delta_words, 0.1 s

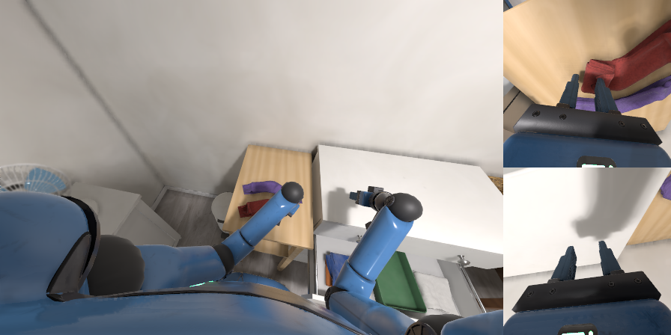R 430 597 324, 12 81 57, -98 0 21, 44. L 137 719 320, 0 99 15, -75 -10 65, 32. Base. Head 11 52. Camera 1054, 0 78 62, 100 0 0

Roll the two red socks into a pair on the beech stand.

R right 0 L right 0 open 3 B500500500
